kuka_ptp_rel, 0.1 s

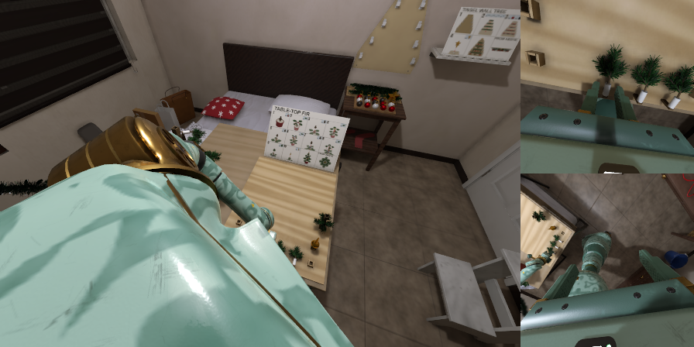R joints 126 54 -94 116 -106 128 -161, 337 -235 650, 0 0 -100, 0 -100 0, 110. L joints 21 53 -82 95 51 -57 112, 218 303 57, 0 -2 -100, 60 -80 1, 28. Torso joints 564. Base. Head 56 49. Camera 60 65 819, 37 55 -75, 83 -56 0

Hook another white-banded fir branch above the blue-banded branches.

L: PTP_REL {A1 -0.14, A2 -0.73, A3 -0.04, A4 -1.35, A5 -0.16, A6 0.72, A7 -0.56}
